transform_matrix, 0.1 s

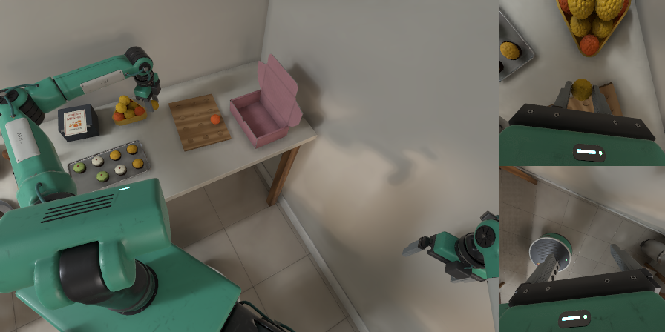R 448 -529 1123, 0 0 -100, 0 -100 0, 110. L 587 494 937, 1 0 -100, 95 30 1, 40. Base. Camera 79 -161 1785, 48 19 -86, 50 -86 9
right matrix: 1.000 0.000 -0.002 0.448 0.000 -1.000 0.001 -0.529 -0.002 -0.001 -1.000 1.123; gripper: 0.110
left matrix: -0.304 0.953 0.008 0.587 0.953 0.304 -0.004 0.494 -0.006 0.006 -1.000 0.937; gripper: 0.040
base: 0.000 0.000 0.000

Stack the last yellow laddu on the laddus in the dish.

right matrix: 1.000 0.000 -0.001 0.448 0.000 -1.000 0.001 -0.530 -0.001 -0.001 -1.000 1.123
left matrix: -0.373 0.928 0.008 0.573 0.928 0.373 -0.004 0.542 -0.006 0.006 -1.000 0.945; gripper: 0.039
